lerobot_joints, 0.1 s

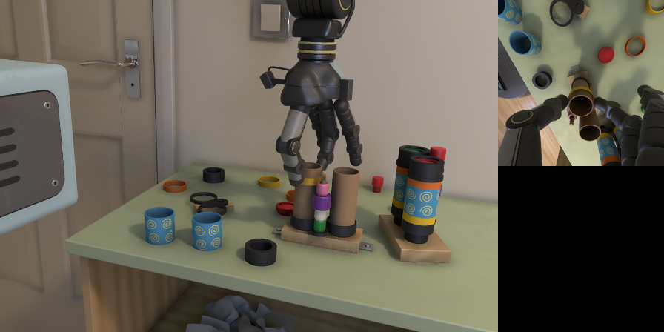R joints 6 44 -1 105 1 32 7, 710 -80 907, 0 -1 -100, 97 -24 0, 45, tips 0 -35 176, 30 105 171, 0 33 178, -30 105 171. Torso joints 582. Camera -14 -318 1144, 86 42 -30, 44 -90 3
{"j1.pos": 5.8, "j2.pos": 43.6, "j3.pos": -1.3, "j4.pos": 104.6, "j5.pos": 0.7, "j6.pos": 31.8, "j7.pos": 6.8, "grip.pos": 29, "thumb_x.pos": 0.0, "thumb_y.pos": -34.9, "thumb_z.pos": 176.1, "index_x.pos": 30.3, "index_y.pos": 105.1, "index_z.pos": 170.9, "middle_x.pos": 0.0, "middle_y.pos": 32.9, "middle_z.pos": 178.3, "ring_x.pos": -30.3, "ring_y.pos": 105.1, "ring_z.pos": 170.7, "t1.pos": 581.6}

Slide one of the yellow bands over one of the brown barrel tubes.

{"j1.pos": 5.8, "j2.pos": 46.1, "j3.pos": -1.2, "j4.pos": 104.3, "j5.pos": 0.8, "j6.pos": 29.5, "j7.pos": 6.8, "grip.pos": 19, "thumb_x.pos": 0.0, "thumb_y.pos": -30.3, "thumb_z.pos": 175.1, "index_x.pos": 30.3, "index_y.pos": 105.2, "index_z.pos": 170.8, "middle_x.pos": 0.0, "middle_y.pos": 26.6, "middle_z.pos": 177.1, "ring_x.pos": -30.3, "ring_y.pos": 105.2, "ring_z.pos": 170.7, "t1.pos": 581.7}
